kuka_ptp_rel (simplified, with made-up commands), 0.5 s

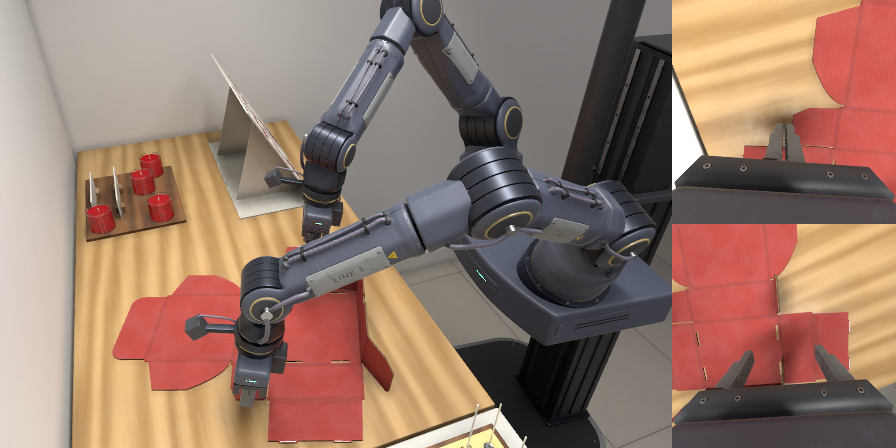R joints -27 47 2 86 -33 53 62, 520 -2 95, 18 -4 -98, -23 -97 0, 87. L joints 7 58 6 59 -27 54 -6, 670 247 30, 19 -4 -98, -23 -97 0, 4. Torso joints 473. Base. Camera 668 789 726, -20 -79 -58, -97 24 0

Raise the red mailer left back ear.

R: PTP_REL {A1 0.35, A2 7.04, A3 -2.98, A4 2.84, A5 -2.37, A6 -9.82, A7 3.67}
R: GRIP(109.9)
L: PTP_REL {A1 0.13, A2 0.33, A3 0.07, A4 -0.38, A5 0.03, A6 -0.11, A7 -0.34}
L: GRIP(0.0)
